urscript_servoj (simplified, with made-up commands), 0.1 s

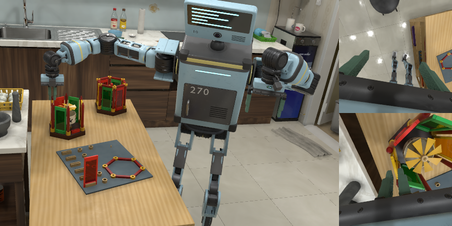R joints 92 109 -89 69 -80 78 -66, 175 -796 201, 0 0 -100, -42 91 0, 12. L joints 125 29 -76 71 -83 115 -134, 549 212 460, 0 0 -100, 0 -100 0, 110. Torso joints 465. Base. Camera 1977 6 1025, -91 -9 -41, -15 98 11
right: servoj([1.6136, 1.9048, -1.5562, 1.2116, -1.3885, 1.3586, -1.1483])
right: rq_move(227)
left: servoj([2.1829, 0.5080, -1.3235, 1.2449, -1.4495, 2.0088, -2.3455])
left: rq_move(0)
set_torso([0.465])
set_base([0.000, 0.000, 0.0000])

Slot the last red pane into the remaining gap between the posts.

right: servoj([1.6095, 1.9002, -1.4804, 1.2944, -1.4244, 1.4151, -0.9778])
left: servoj([2.1830, 0.5074, -1.3236, 1.2435, -1.4497, 2.0087, -2.3464])
set_base([0.000, 0.000, -0.0003])
